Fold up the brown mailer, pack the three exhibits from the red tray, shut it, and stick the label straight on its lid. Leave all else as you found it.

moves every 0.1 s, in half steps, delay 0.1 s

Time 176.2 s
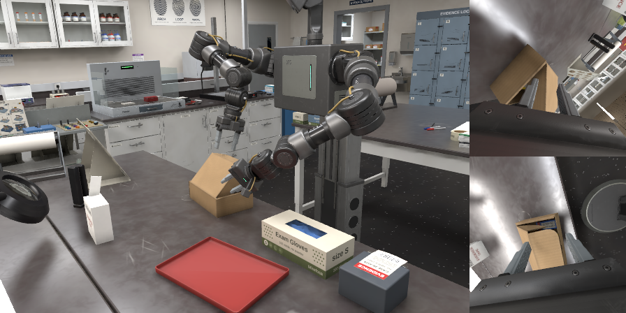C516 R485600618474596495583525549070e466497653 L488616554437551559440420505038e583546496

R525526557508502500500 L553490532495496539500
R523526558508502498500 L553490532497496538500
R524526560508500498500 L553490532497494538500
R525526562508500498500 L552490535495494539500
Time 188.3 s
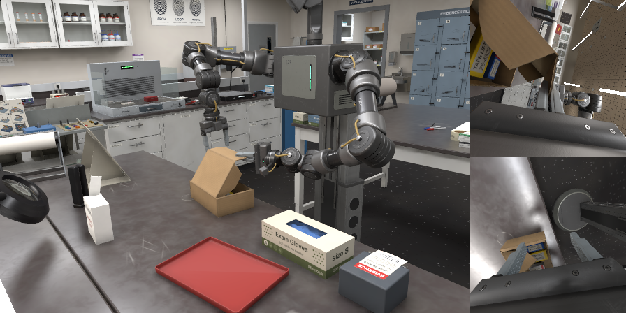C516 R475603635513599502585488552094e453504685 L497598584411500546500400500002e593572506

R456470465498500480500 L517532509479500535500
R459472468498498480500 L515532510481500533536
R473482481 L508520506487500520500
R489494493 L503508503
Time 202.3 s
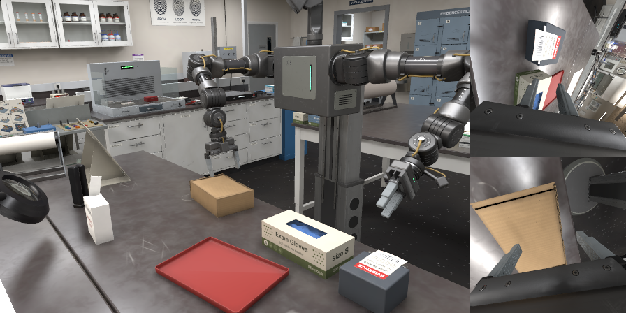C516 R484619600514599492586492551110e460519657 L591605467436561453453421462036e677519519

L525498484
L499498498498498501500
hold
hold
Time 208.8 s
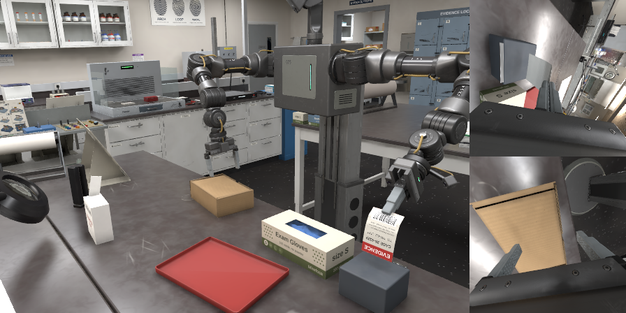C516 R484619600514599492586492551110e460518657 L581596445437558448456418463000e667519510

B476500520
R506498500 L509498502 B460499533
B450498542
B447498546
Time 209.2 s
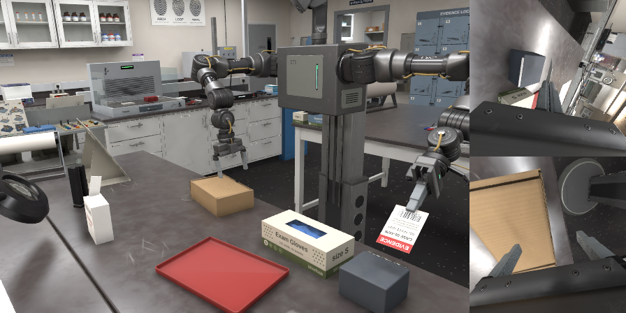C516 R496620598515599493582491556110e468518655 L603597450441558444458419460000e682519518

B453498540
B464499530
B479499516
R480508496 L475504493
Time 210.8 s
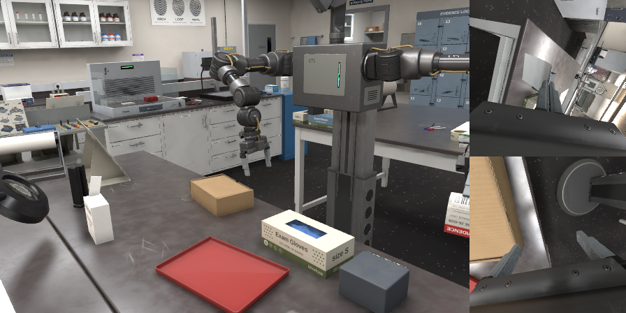C516 R515618600514599494576493564110e485518652 L638596466446558439463418456000e715519542

R393494534498508501460 L400492571500506500500
R393492532499508502460e475484549 L400494571500506500500
R400492528499508502460e476482547 L410498569500504500500
R404490527497508503460 L412498568500506500500
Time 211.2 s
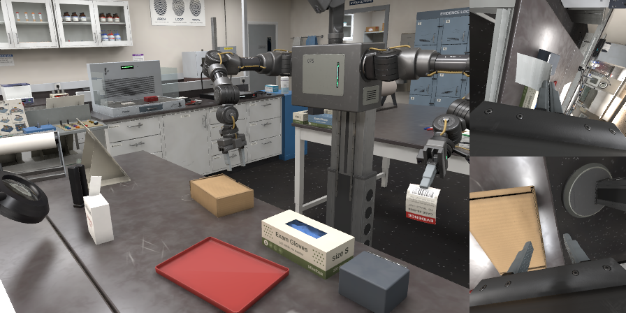C516 R493617607513599492580495560054e478516664 L617595481444558440461418458000e711521537

R402490529499508502460 L410496569500506500500
R398492530499508504468 L406494570500506500500
R396494531499508504500 L404494570500506500500
R395494531499508502500 L404496570500506500500
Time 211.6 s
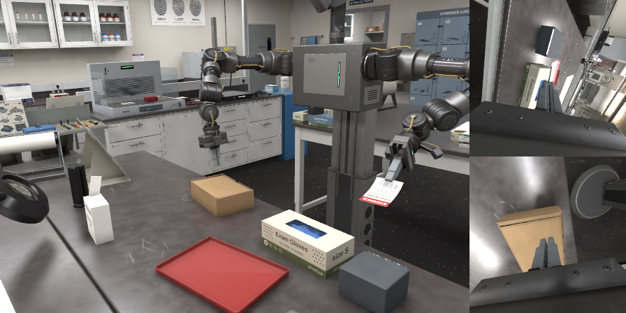C516 R473615612510599490583497555000e475514672 L599594495442557443459418459000e701524529

R398490528497506503500 L406496570500506500500
R400490530497506505500 L408496569500506500500e398522453
R408492527499506504500 L410496569e388514452
R439494518499506502500e499512502 L408494569500504500500e374508454
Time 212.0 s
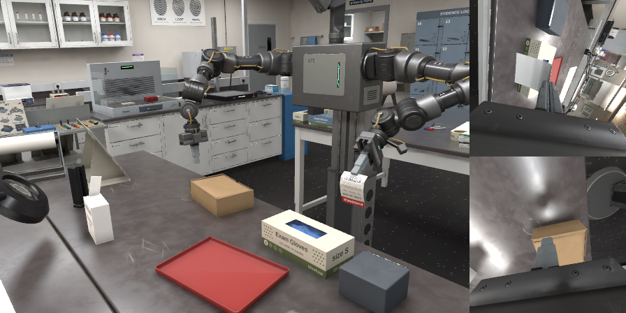C516 R452613618508599488586500552000e473515676 L580594509440558445458418461000e683529519

R475498507 L408498569500506500500e355492462
L420498559500506500500e347468470
L435498548500504500500e332442483
L444498544502502499500e306418501
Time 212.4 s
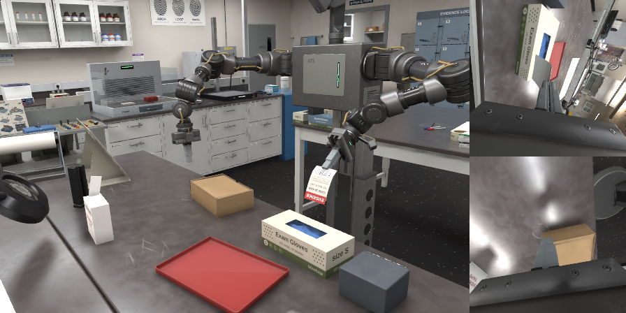C516 R447613620507599488587500550000e473516677 L562593522437557447456418463000e655528511

L447500539502502499500e281400528
L446498535499502498500e285412555
L447500532e315442574
L439496541499502498500e329456586
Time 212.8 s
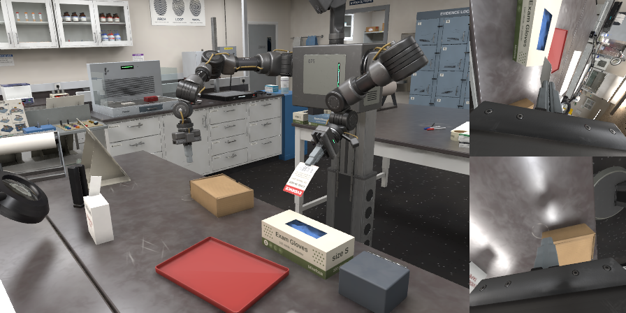C516 R447613620507599488587500550000e473516677 L551592531435557449456418464000e615512515

L428500553499502498500e347468597
L416498560499502498500e372478596
L409498567500502500500e404490583
L408498569500504500500e429498569
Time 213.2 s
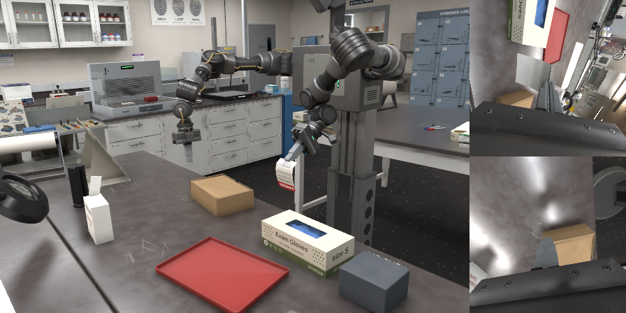C516 R447612620507599488587500550000e473516677 L535591542435557450455418465000e584505533

L408498571502506499500e443500561
L410498569
L410494569500506500500
L410496570500506500500
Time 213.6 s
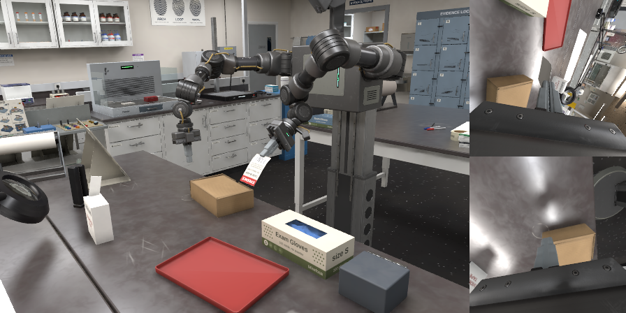C516 R447613620507599488587500550000e473516677 L516591556433557453453418466000e571504546

L408494571500506500500
L408496571500506500500
L408496571500506500500
L408496569500506500500
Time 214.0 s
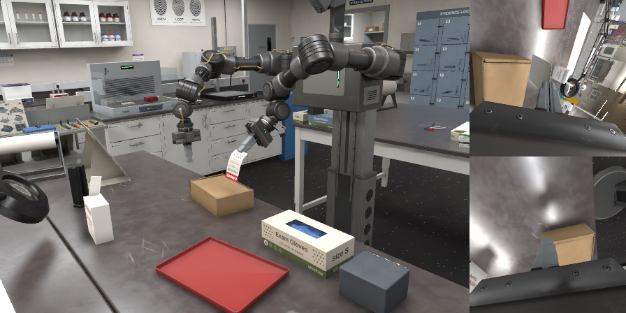C516 R447613620507599488587500550000e473516677 L497590570432557455452418469000e563507558

L408494569501506502500
L410494569501506502500e474534554
L410494569500506500500e476544553
L427496555500506500500e480538544
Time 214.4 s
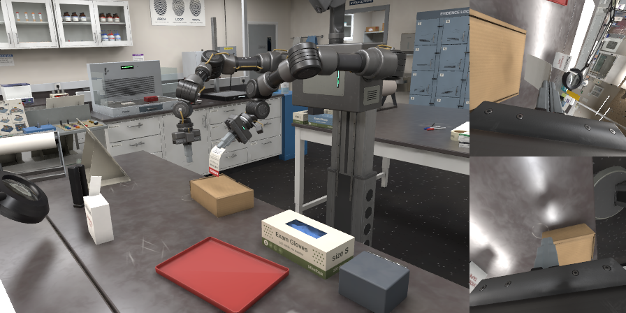C516 R447613620507599488587500550000e473516677 L478589585430557458451418470000e556512570

L460498528e492522521
L490498507
hold
hold
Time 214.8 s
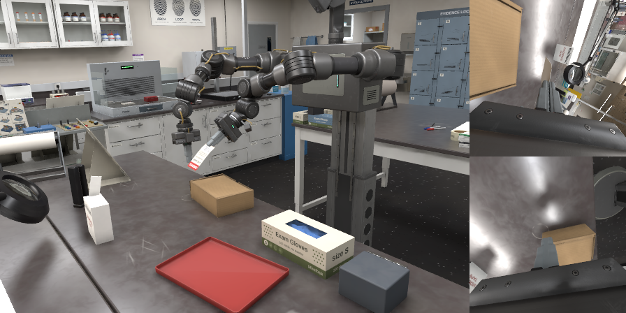C516 R447613620507599488587500550000e473516677 L470589591429558459450418471000e554518576

L501500498
hold
R496500501
R496502501 L499502498
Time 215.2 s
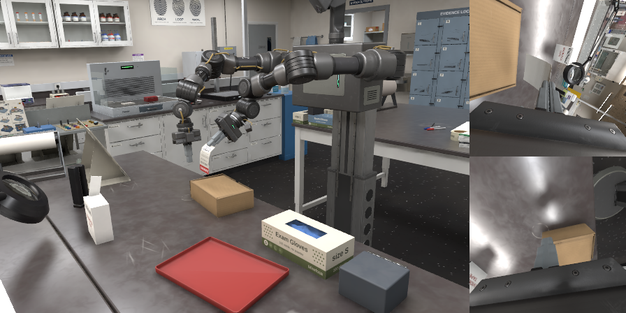C516 R447613620507599488587500550000e473516677 L470589590429557459450418471000e554518576

hold
hold
hold
hold
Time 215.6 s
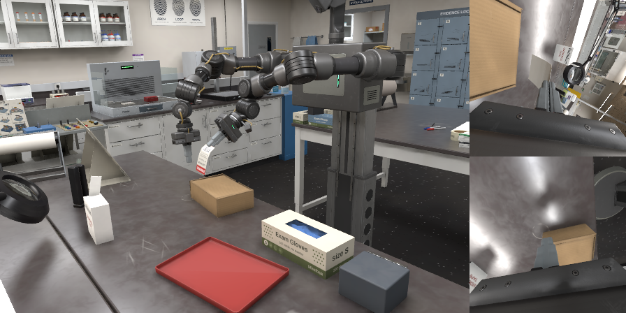C516 R447613620507599488587500550000e473516677 L470589590429557459450418471000e554518576

L501514502e501520496
L501528502e504538493
L500538500
L499538498
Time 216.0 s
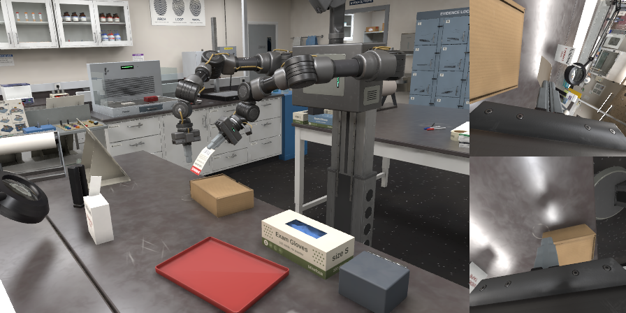C516 R447613620507599488587500550000e473516677 L470593590429558459450418471000e554522575

L500538500
L501534502
L501522504e504526499
Le503514497
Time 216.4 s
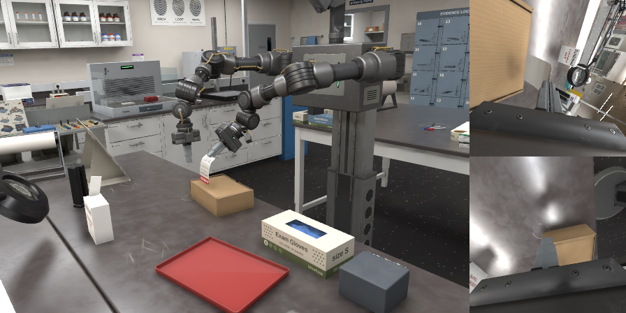C516 R447613620507599488587500550000e473516677 L470600590429557459450418472000e554527575

hold
hold
hold
hold
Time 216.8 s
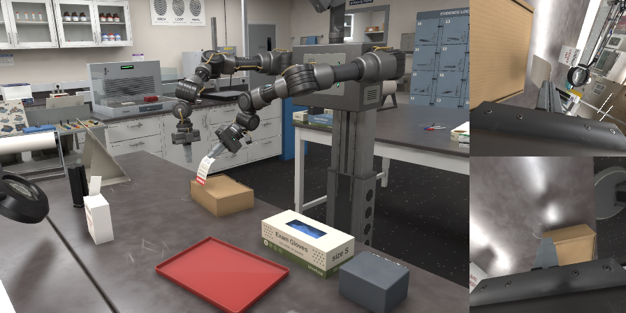C516 R447613620507599488587500550000e473516677 L470600590429557459450418471000e555529575

hold
hold
L502498499
hold
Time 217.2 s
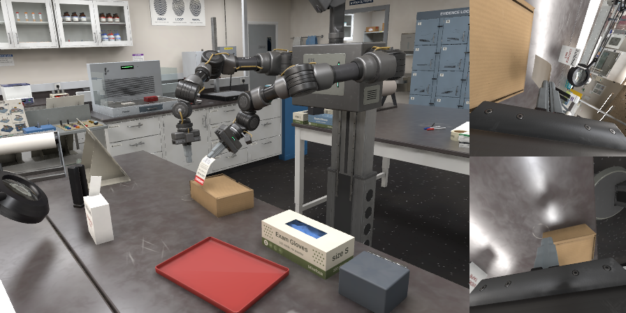C516 R447613620507599488587500550000e473516677 L470600590429557459450418471000e555529575

hold
hold
L500516500
L502530501e504530501
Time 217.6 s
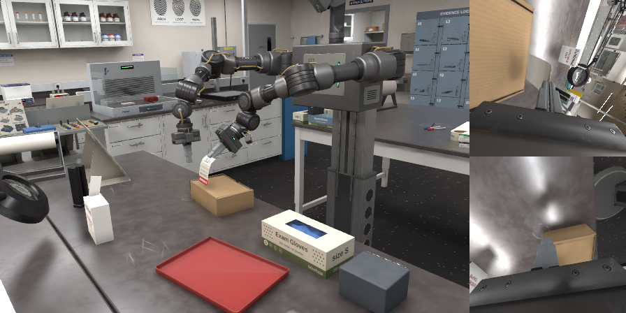C516 R447613620507599488587500550000e473516677 L470600590429557459450418471000e555529575

L515530508e508538491
L527520515
L532514518
L533518519
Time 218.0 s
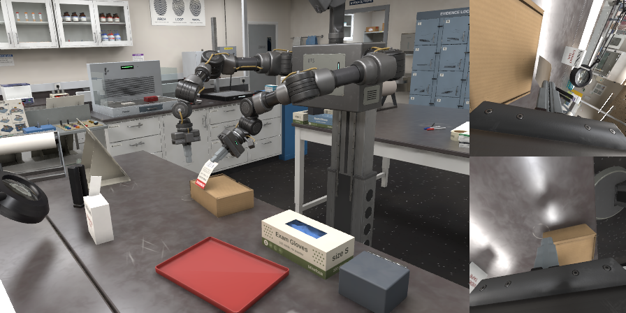C516 R446613620507599488587500550000e473516677 L473606592429557459450418471000e556535574

L530522518
R505500494 L530528518
R523506464 L530534516
R545510426 L529538514
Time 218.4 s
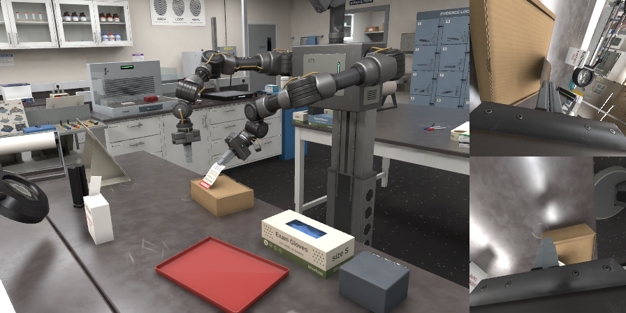C516 R447613619507599488587500550000e473516676 L480610596429557459450418471000e557539573

R558514406502500499500 L524538512
R560514401 L521538508
R559514403 L517536508
R556518408 L511534507e508530500
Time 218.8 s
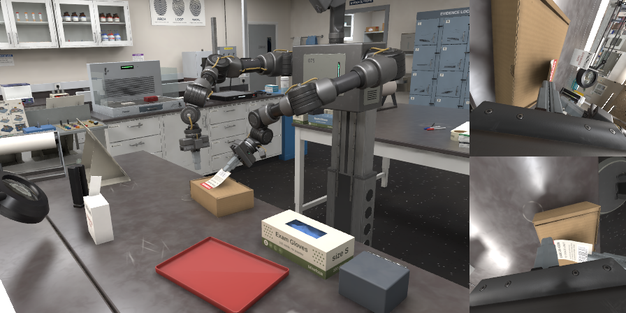C516 R458616601507599488587499550000e479520662 L484619598429557459450418471000e558545574

R547542426 L506524507
R535560442 L505520503
R519546467
R507520488
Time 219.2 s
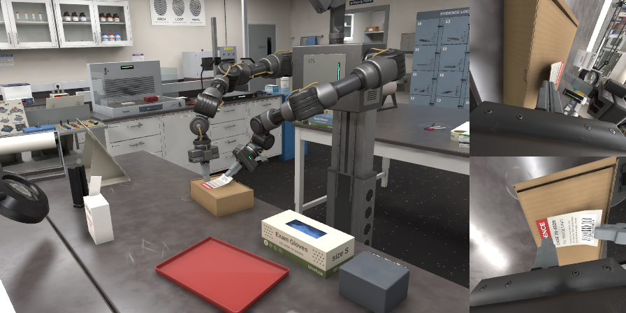C516 R467625586507599489587499550000e490529646 L486623599429557459450418471000e559550575

hold
hold
hold
R498500499
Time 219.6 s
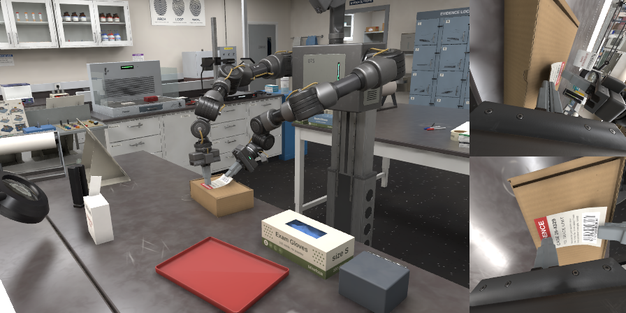C516 R468626586507599488587500550000e491531645 L486623599429557459450418471000e559550575

R497504497 L500500500
R498514499
R500520500
R500516500
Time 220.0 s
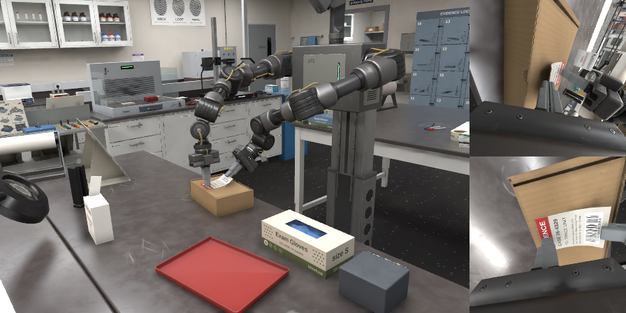C516 R467627586507599488587500550000e492532644 L486623599429557459450418471000e559550575

R500508500
R500498500
R502488501
R515488508
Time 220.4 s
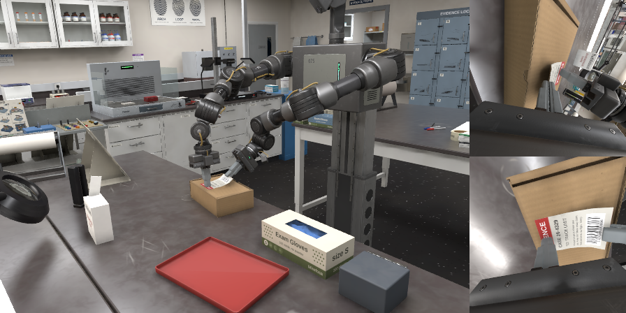C516 R467627586507599488587500550000e493533643 L486623599429557459450418471000e559550575

R528494517
R525508515e481490520
R511516507
R502516499
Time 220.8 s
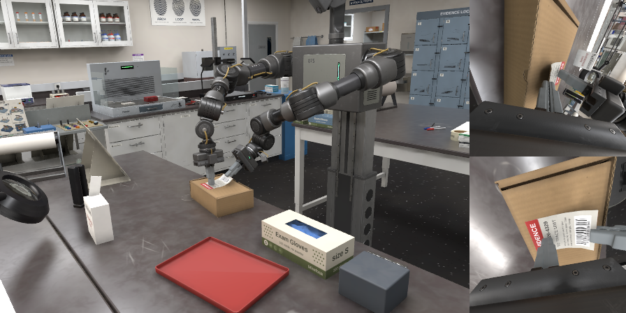C516 R471627588507599488587500550000e488530648 L486623599429557459450418472000e559550575

L500502500500500500512
hold
hold
hold
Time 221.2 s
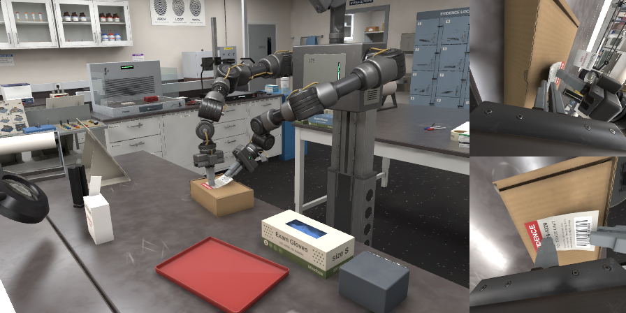C516 R471628588507599488587500550000e489530648 L486623599429557459451418472011e559550575

L502498499
L507490502
L518480503
L538468489
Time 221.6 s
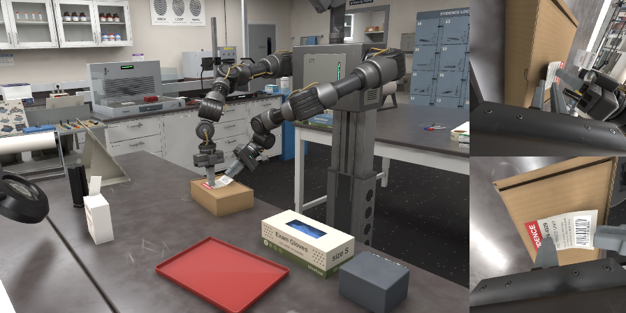C516 R471628588507599488587500550000e489531648 L487622600429557459450418472012e559550575

R499506498 L556460465501500498518
R499498498 L560462434507500494500
R502488499 L552472409513500488500e549482398
R515488508 L549476398516500483500e553458390
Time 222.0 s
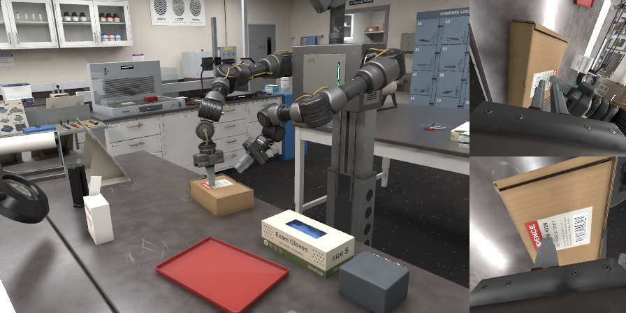C516 R471627588507599488587500550000e489530648 L498615592430561461448420469012e566554563

R528494517 L550476400517500480500e562452392
R524508516 L551476404517500480500e571456395
R511516507 L551476404518500482500e579456401
R502516501 L552476401520502482500
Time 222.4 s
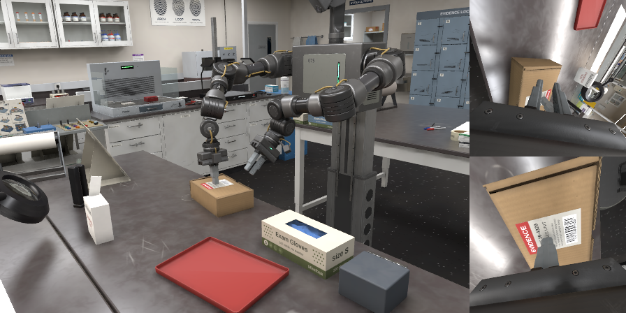C516 R475627591507599488587500550000e486528651 L508610572439573469438432461028e578545542

L547478405518502482500
R501498498 L527486438511500488500
R502488499 L510496476505500494500
R513488509
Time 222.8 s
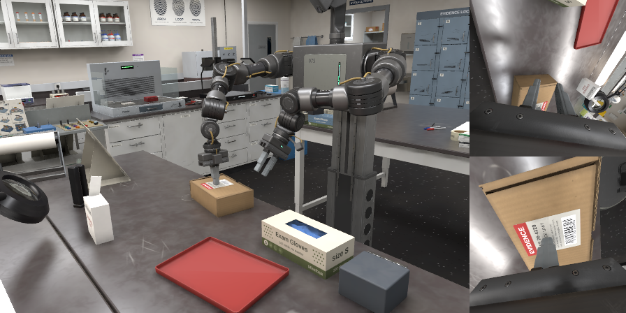C516 R476628590507599489587500550000e486529652 L516606556446581478432442455030e593538527

R525494520
R526508517 L501498502
R512516507
R502516499
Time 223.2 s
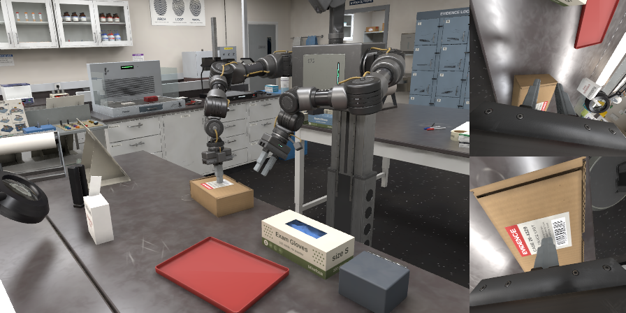C516 R479627593507599488587500550000e484528655 L516606557447581478432443455030e594538527

hold
R499498498
R502488499
R515486508
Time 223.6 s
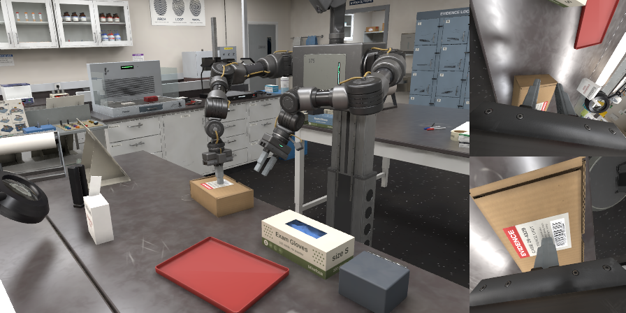C516 R479628593507599488587500550000e484529654 L516606556447581478432443455030e594538527

R528494517
R525508513
R512518507
R501516502
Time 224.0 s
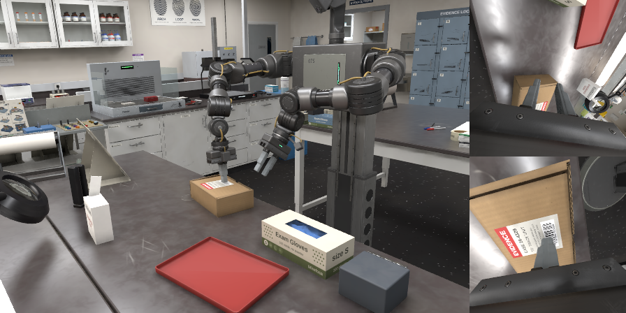C516 R484628595507599488587500550000e482528657 L516606556446581478432443455030e594538527

hold
R498496499
R500488500
R515486508
R528494517
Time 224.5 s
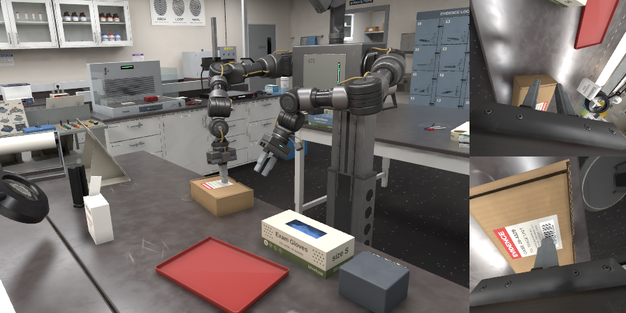C516 R484627595507599488587500550000e482528657 L516606556447581478432443455030e594538527

R525508515
R512518507
R502516499
Re503498495
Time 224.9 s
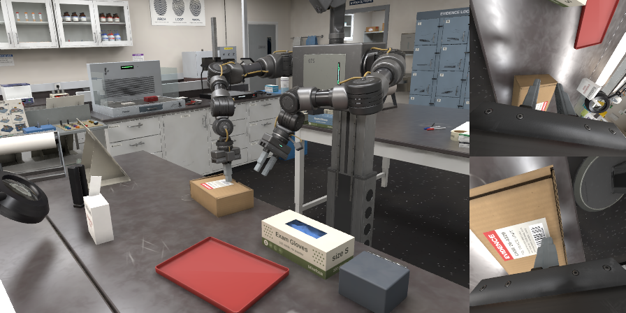C516 R488628598507599488587500550000e481529659 L516606556446581478432443455030e594538527

R499496498
R498480501
R495448510502500501500
R491424528505498503540
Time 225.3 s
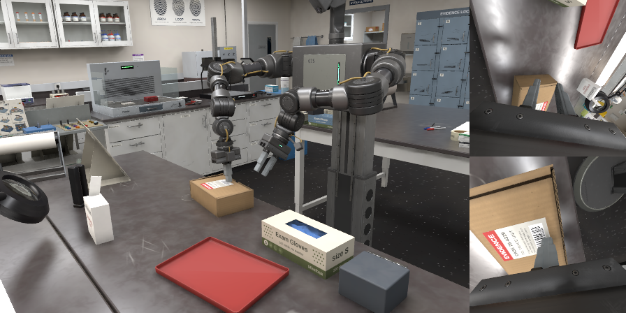C516 R488627598507599488587500550000e481527659 L516606556447581478432443455030e594538527

R484430557507498504500
R478454586507500504500e471452563
R472474602507500504500
R471482605507500502500
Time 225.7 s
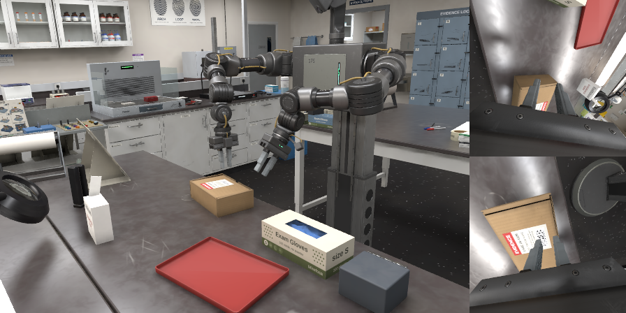C516 R485614608504600492586500550029e476517668 L516606556446581478432443455030e594538527

R470486603507500502500
R470484603507500504500
R472482602509500503500
R476484595507500502500e490478572
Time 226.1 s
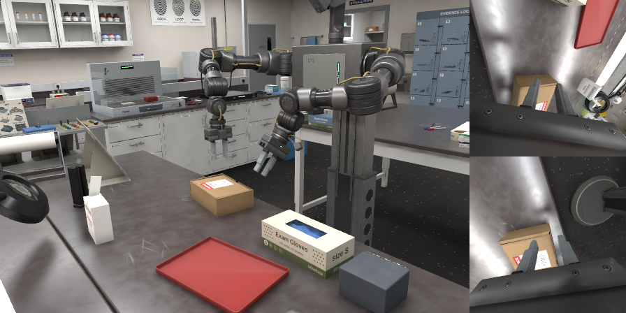C516 R478611629502600497587500550040e471512685 L515606556447582478432443455030e594538527

R483490561505500503500
hold
R501500502502500499500
hold
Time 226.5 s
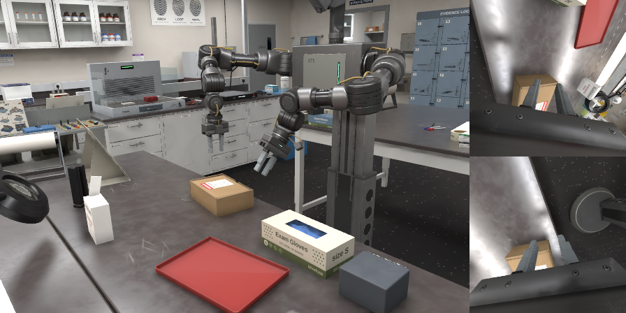C516 R474609643500600500586500550040e469509695 L516606557447581477432443455030e594538527

hold
R500500500
R503494503
R515458510
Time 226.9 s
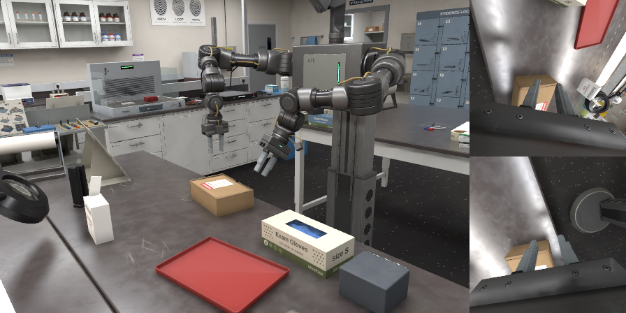C516 R475609642500600500587500550040e469509695 L516606556447581478432443455030e594538527

R530418516
R540392522
R540398523
R527434515
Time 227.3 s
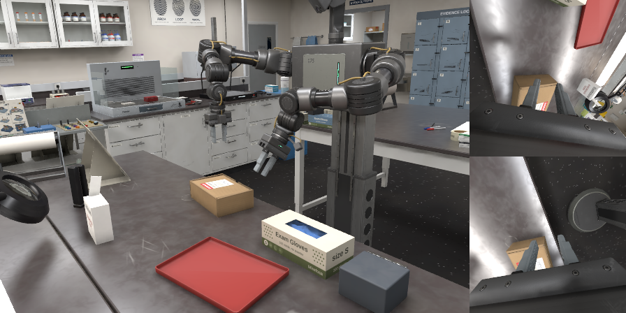C516 R479595645500600500587500550040e470501700 L515606556447582478432443455030e594538527

R510474505
hold
hold
hold
